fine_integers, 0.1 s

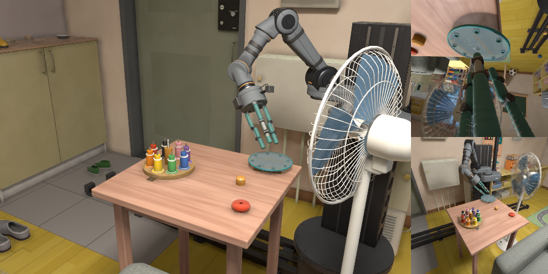R 445 -167 81, 27 64 -71, -69 -39 -61, 40. Base. Camera 1478 431 550, -71 -61 -36, -65 76 0
44470,-16694,8065,-21273,10398,522,3979,0,0,0

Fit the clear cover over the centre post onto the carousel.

43083,-17227,7865,-19582,11051,676,3983,2,-2,0
